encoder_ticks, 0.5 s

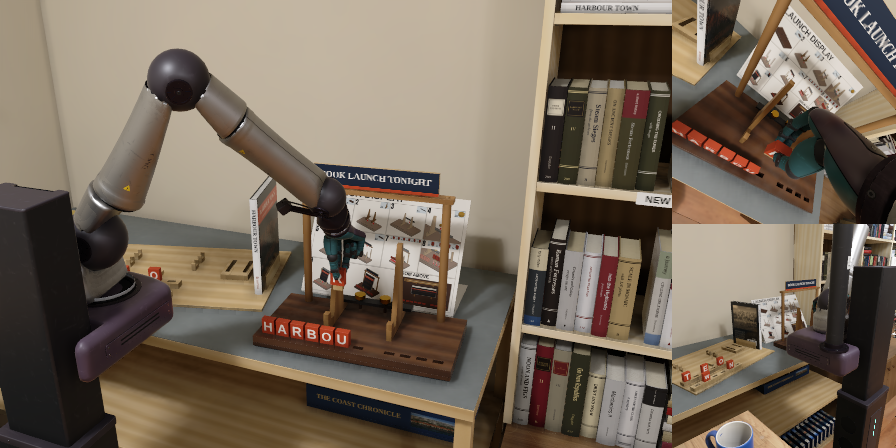R joints 80 34 27 104 35 32 -91, 396 -345 207, 0 0 -100, 100 6 0, 11, tips 15 33 124, 23 59 125, 6 59 125, -10 43 56, -22 42 51. Torso joints 795. Base. Camera -788 -826 802, 86 35 -36, 38 -93 -1
2959,2433,2359,3229,2444,2412,1018,11,15,33,124,23,59,125,6,59,125,-10,43,56,-22,42,51,795,0,0,2048

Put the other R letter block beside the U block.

2989,2640,2354,3136,2423,2344,916,0,16,50,118,22,49,122,6,50,121,-10,43,56,-21,41,51,795,0,0,2048
